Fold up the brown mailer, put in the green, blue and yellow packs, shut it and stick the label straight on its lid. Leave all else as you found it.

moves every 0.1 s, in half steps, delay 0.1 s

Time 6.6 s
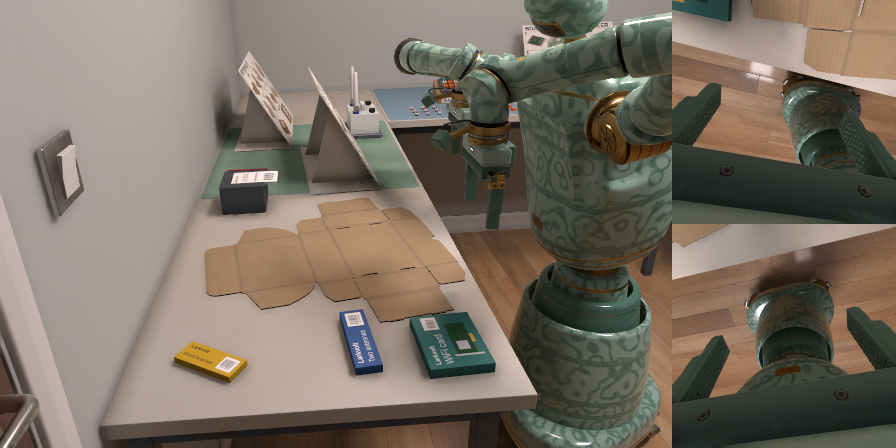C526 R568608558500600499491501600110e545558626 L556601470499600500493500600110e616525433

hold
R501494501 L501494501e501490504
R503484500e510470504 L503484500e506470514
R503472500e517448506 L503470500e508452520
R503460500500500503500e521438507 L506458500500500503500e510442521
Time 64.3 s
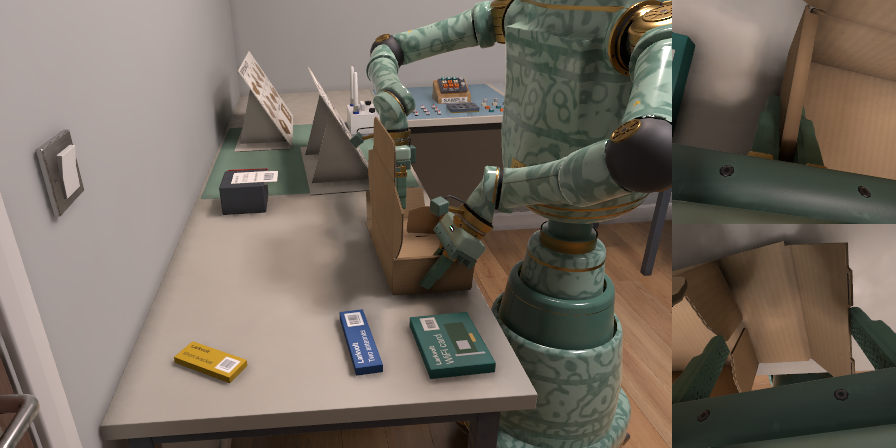C526 R526626541501599490489510599110e528555617 L531635468441581493489500599009e591557414

R490550524523500503460
R497518506508500503460
R501504499500500500460
R500502497500500500477
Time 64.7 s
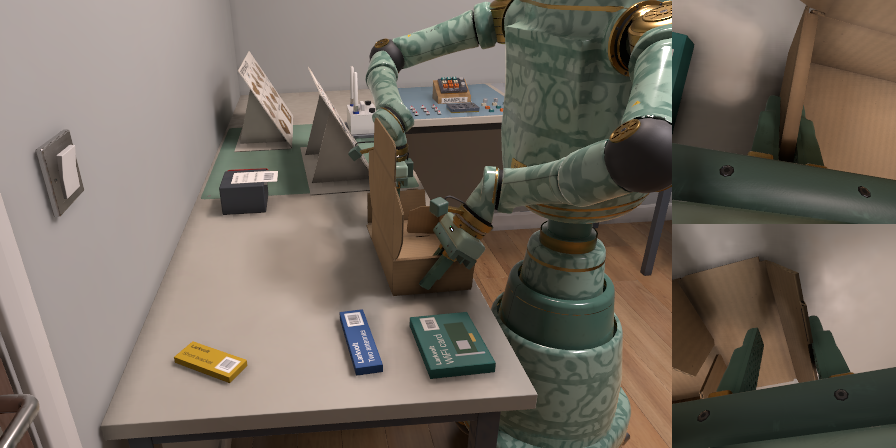C526 R525633545500600501489499599031e528557614 L531635468441580494489500599009e591557414

hold
hold
hold
R500498500499500501481
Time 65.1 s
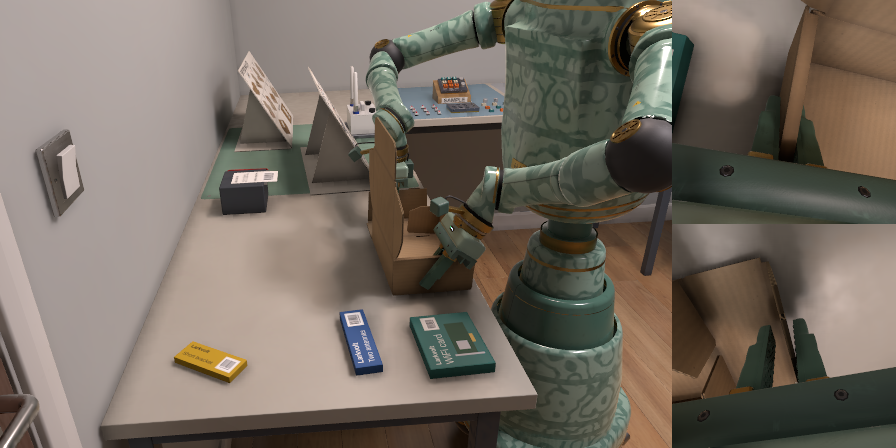C526 R525633544500600500489500599019e528557613 L531635468441580494490500599009e591557414

hold
R500496500500500500500
R500474494
R499450487
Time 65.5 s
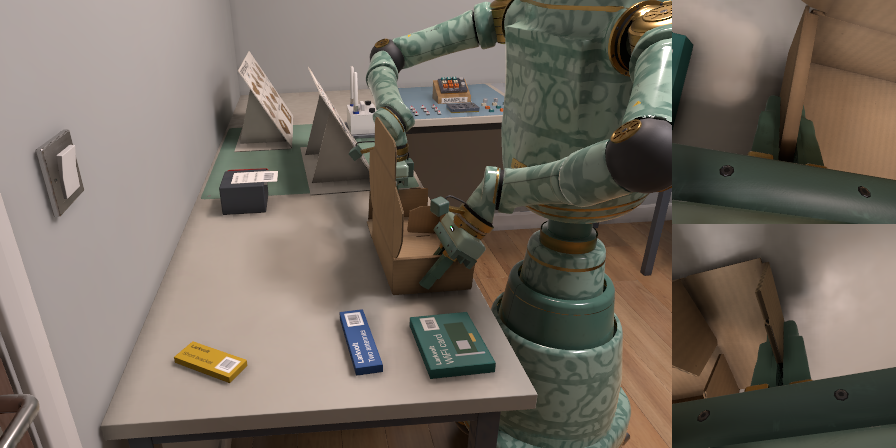C526 R525632544500600500489500599002e528557614 L531635468441580494490500599009e591557414

R502440476
R503442466
R505450453
R505460445
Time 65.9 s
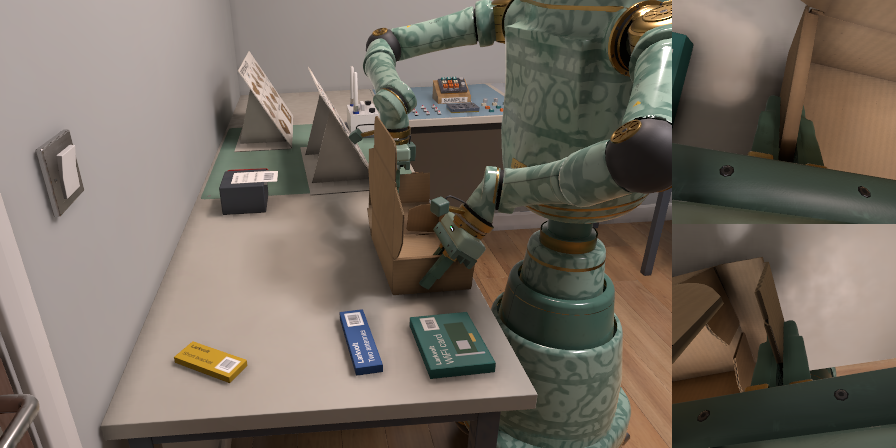C526 R526619538500600501489499599002e525549608 L531635468441580494489499599009e591558414

R506472438
R506480438
R505490459
R502496484
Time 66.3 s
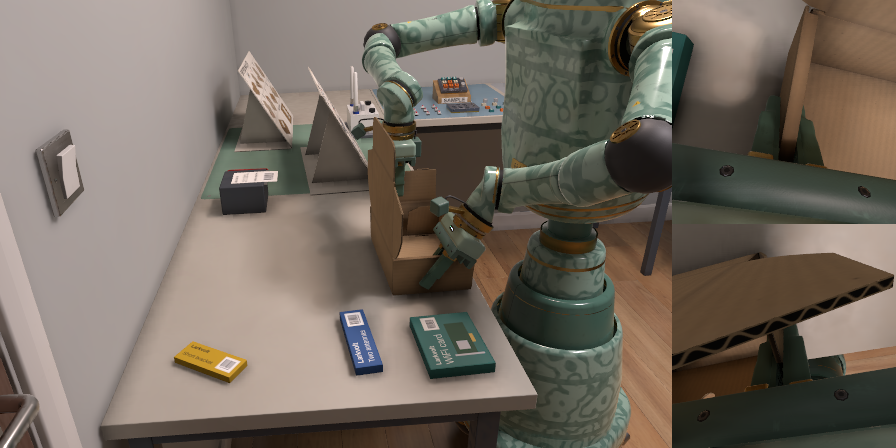C526 R527615526500600501489499599002e523546597 L531635468441580494489499599009e591558414

hold
hold
R489464520487500501540
R478434547476500504540
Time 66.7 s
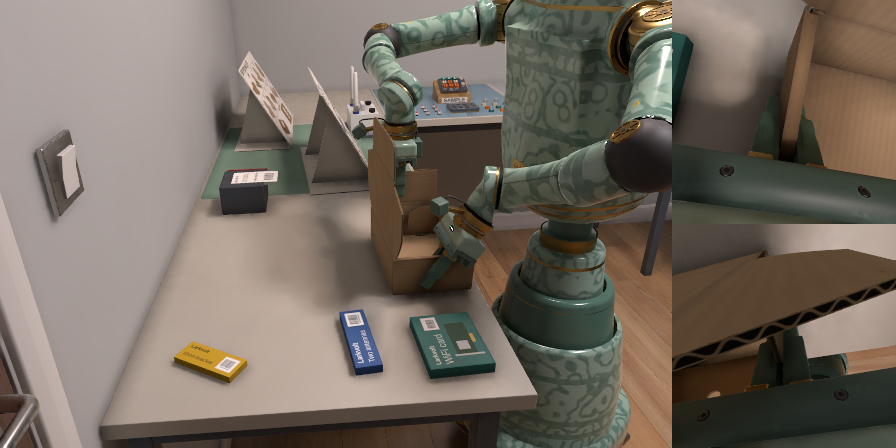C526 R527614527500600500489500599002e523546597 L531635468441580494489499599009e591558414

R480444576473500507536
R485476596475500505500
R489504603475498503500
R489518603476498501500
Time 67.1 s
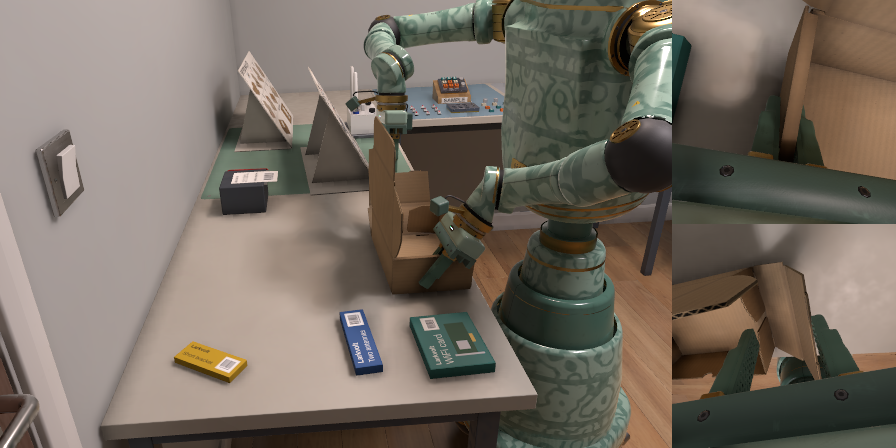C526 R523605543496598480488519597050e527544622 L531635468440580494490500599009e591558414

R491530599476498501500
R492540592473498498500
R495554561469498497500
R497564523465498498500
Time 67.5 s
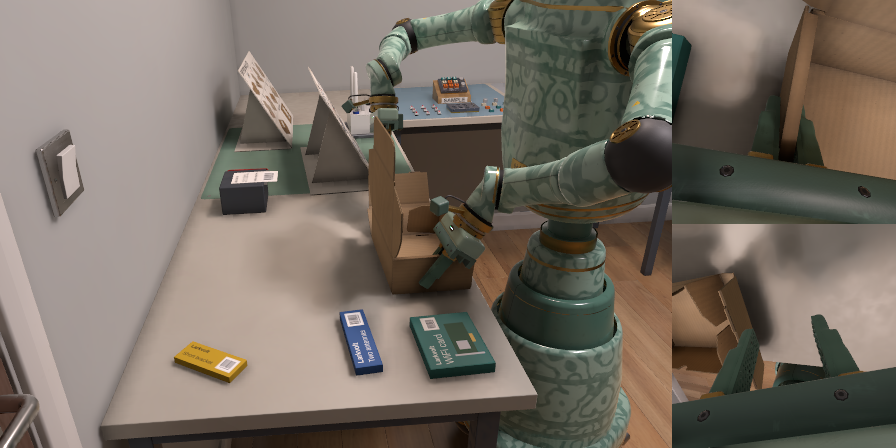C526 R521614564497591458487541590050e548550653 L531635468440580494490500599009e591558414

R503562475465496498500
R505548436466496500500
R509528404472498500500
R511512391477498500500
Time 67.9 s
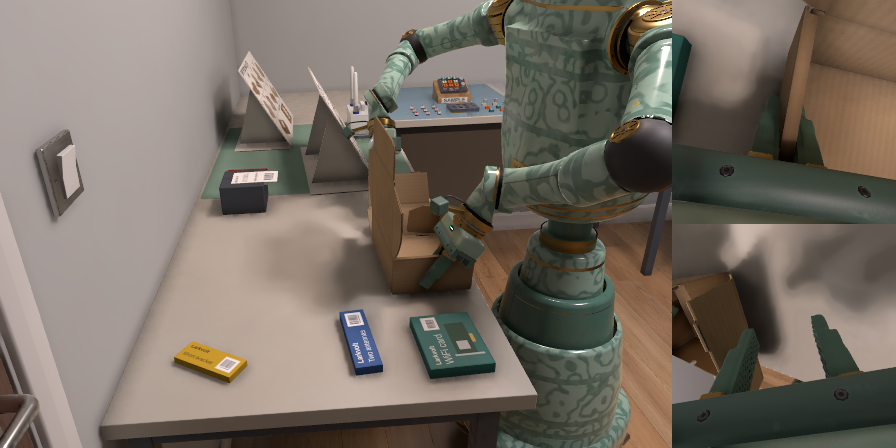C526 R521624556499580440486560579050e551556653 L531635468440580494490500599009e591558414

R512502393483498500500
R511498400490498501500
R511492411499500504500
R509492424507502504500e464514438
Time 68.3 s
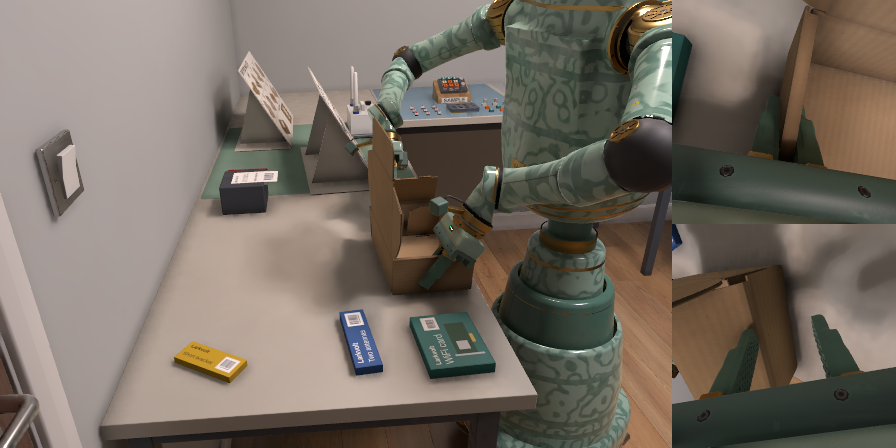C526 R523624535499573431484568572051e545565641 L531635468441580494489500599009e591557414

R507494445516502507500
R505496462523502511500
R506494463524502513500
R506498466527504513500
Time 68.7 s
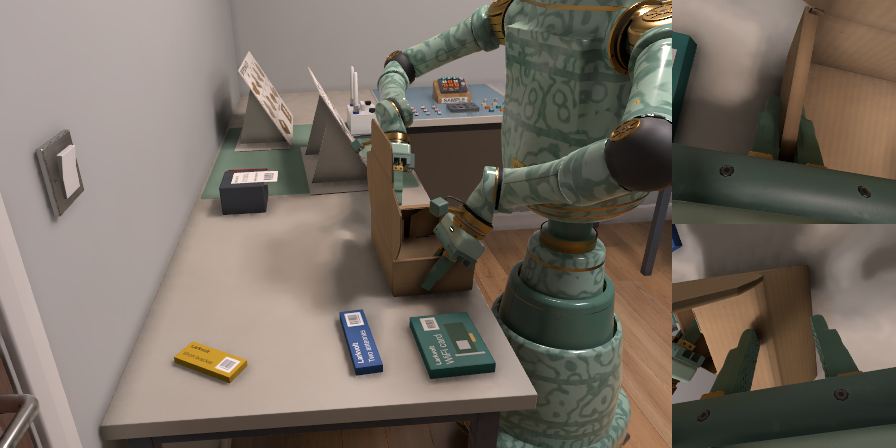C526 R524622525493580440482558579050e538567631 L531635468441581493489500599009e591557414

R500496475525506514500
R500496480524506516500
R502504487527506519500
R501512493528508520500
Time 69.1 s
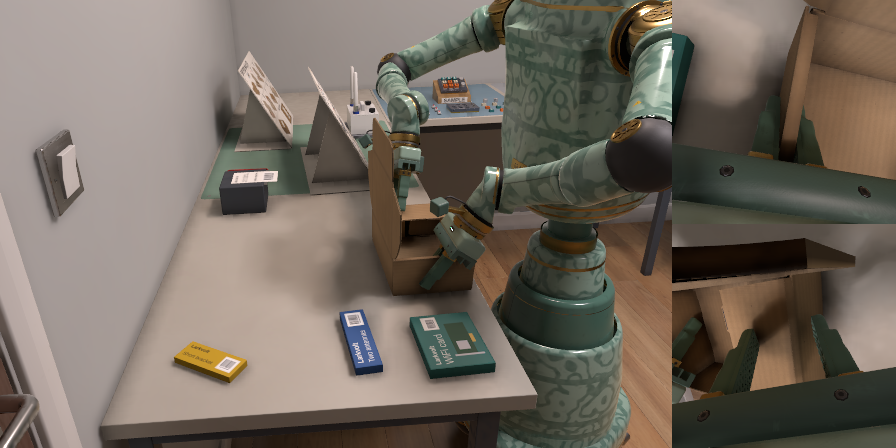C526 R525622520481589458480539590050e532566615 L531635468441580494490500599009e591557414

R500518497528510520500
R500518500527510519500
R501518501528510517500
R501524501528512517500
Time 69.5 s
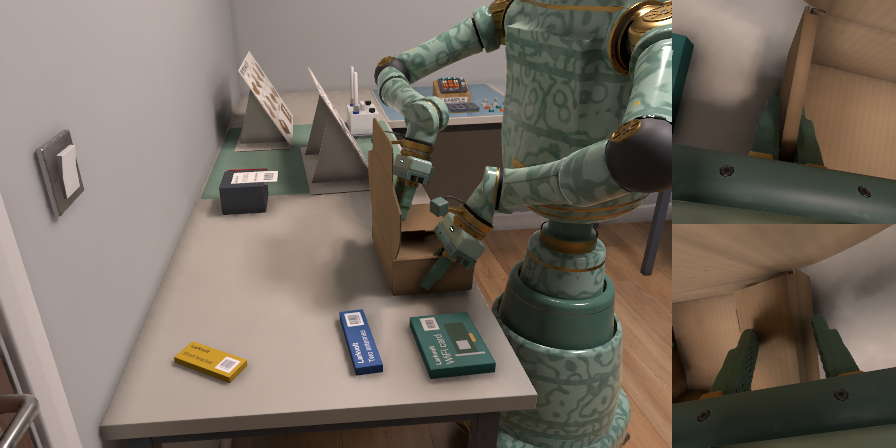C526 R525625520466591478483517597050e530567603 L531635468441580494490500600009e591557414

R501528504528512514500e499500434
R501532510530512510500
R500536523531512506500
R500536534530512502500
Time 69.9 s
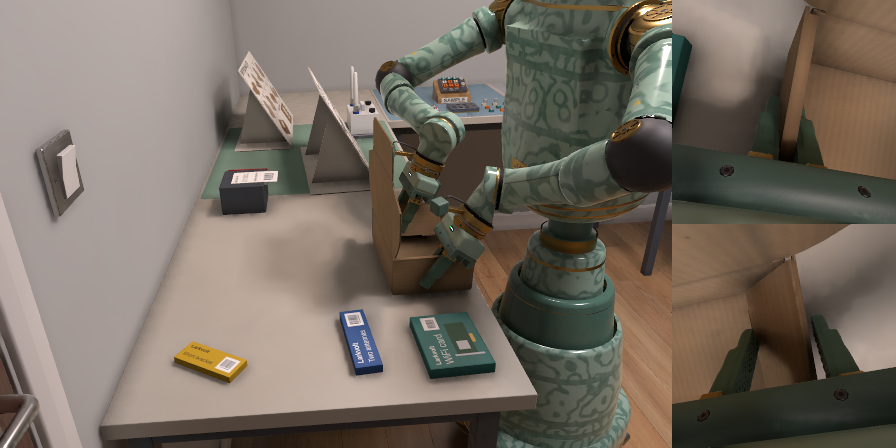C526 R525632522458591500491495600050e531568590 L531635468441580494490500600009e591557414

R498524541520510500500
R498510544510506501500
R497502542504502507500
R495496538503500509500
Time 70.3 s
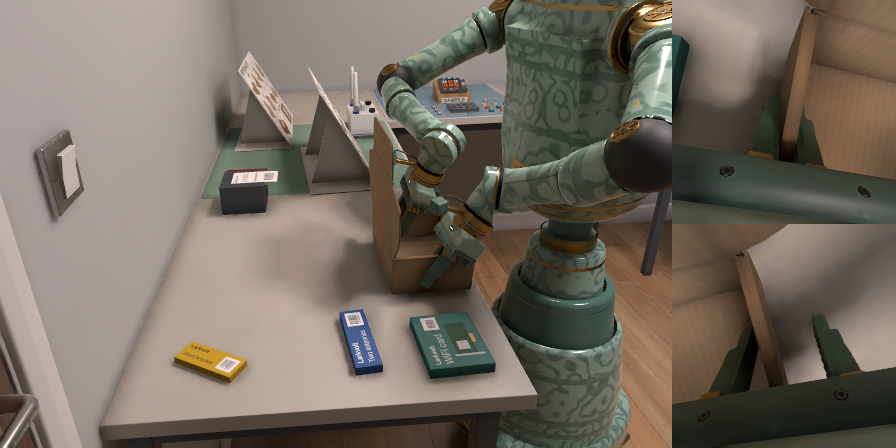C526 R525635529457590510496487599051e531568590 L531635469440580495491499600009e591557414

R496496527
hold
hold
R496502513504502501500
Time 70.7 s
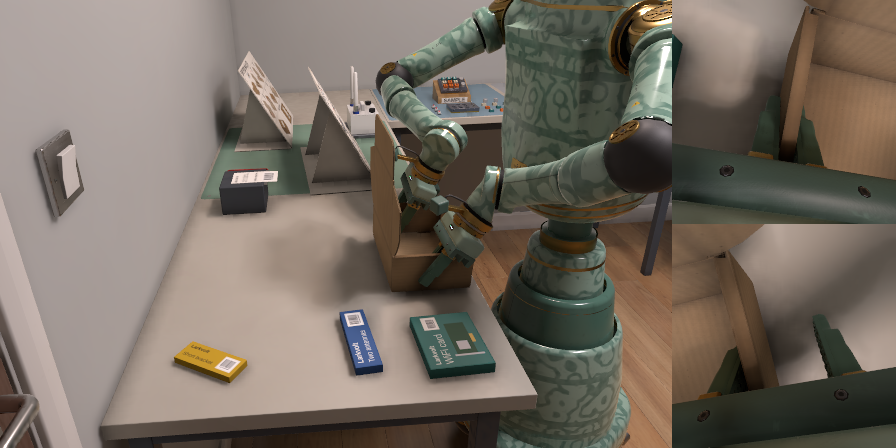C526 R525634531454589509495488599053e530568594 L531635470440580496491498600009e591558414

hold
hold
R496512510503502514500
R496522507501502524500
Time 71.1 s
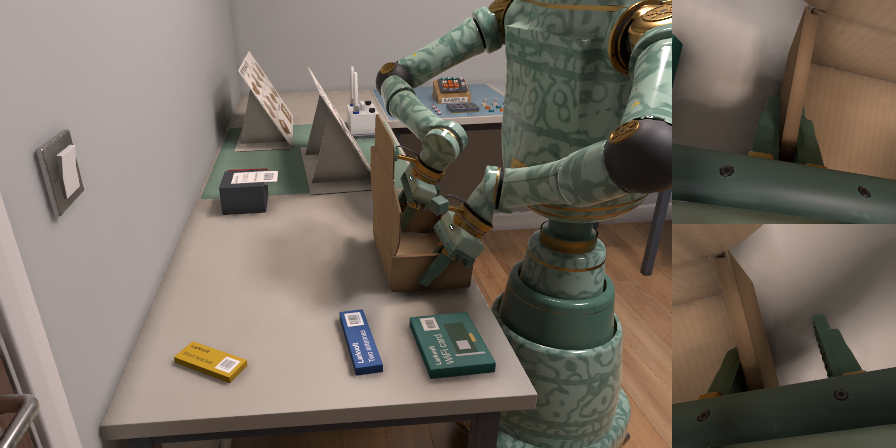C526 R525634531454588509496488599053e531568594 L531635470440580496491498600009e591558414

R497524503503502523500
R500528497506502517500
R501526499
L496504490
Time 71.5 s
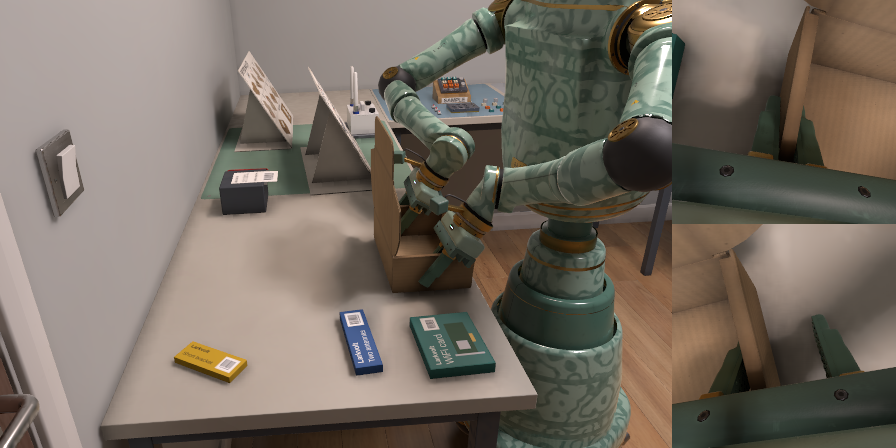C526 R525636530446584507497490599051e532570592 L531635470441580495491500600009e591558414

hold
hold
R501510493501498513500 L497494494500496508540
R503498480496494516500 L503484494499496507540
